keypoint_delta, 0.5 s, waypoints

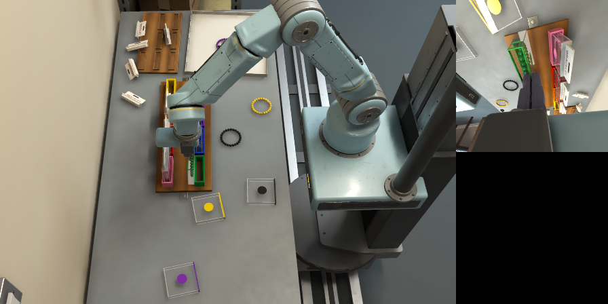R -102 1135 710, -4 100 0, -100 -4 -2, 1. Base. Camera 1281, 0 85 53, 100 0 0

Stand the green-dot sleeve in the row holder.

R494509510502499500511500500 B500499500
